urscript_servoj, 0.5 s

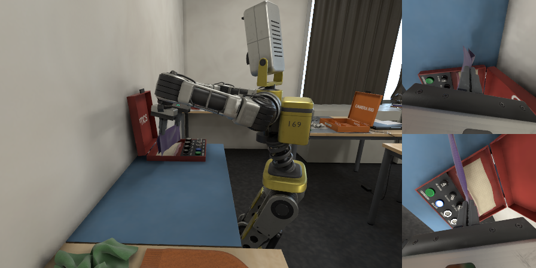R joints 92 23 -81 86 -97 95 -32, 511 -74 185, 17 2 -99, 98 8 17, 2. L joints 110 28 -104 92 98 -81 -23, 497 104 185, 16 2 -99, 98 8 17, 2. Torso joints 419. Base. Camera -39 959 466, 36 -89 -28, -93 -37 0
servoj([1.6124, 0.4068, -1.4068, 1.5068, -1.6899, 1.6585, -0.5662]) # right
rq_move(251) # right
servoj([1.9161, 0.4838, -1.8188, 1.6055, 1.7188, -1.4171, -0.4034]) # left
rq_move(251) # left
set_torso([0.419])
set_base([0.000, 0.000, 0.0000])

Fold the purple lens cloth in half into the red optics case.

servoj([1.5947, 0.4617, -1.4075, 1.3295, -1.7412, 1.5447, -0.9172]) # right
rq_move(255) # right
servoj([1.8907, 0.2640, -1.8470, 1.3765, 1.6698, -1.3772, -0.2835]) # left
rq_move(255) # left
set_base([0.000, 0.000, -0.0002])
